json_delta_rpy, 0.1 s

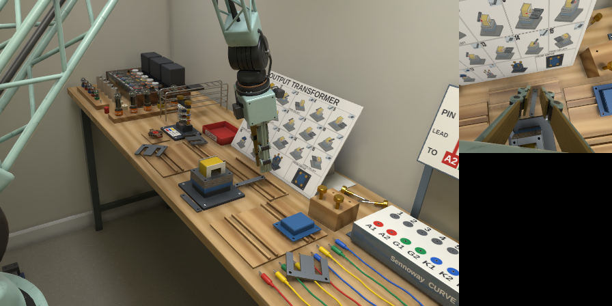R 803 300 83, 24 0 -97, -31 -95 -8, 26. Camera 104 -513 639, 52 73 -45, 83 -56 5

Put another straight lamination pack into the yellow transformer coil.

{"arm": {"position": {"x": 0.0, "y": 0.3, "z": -0.3}}}
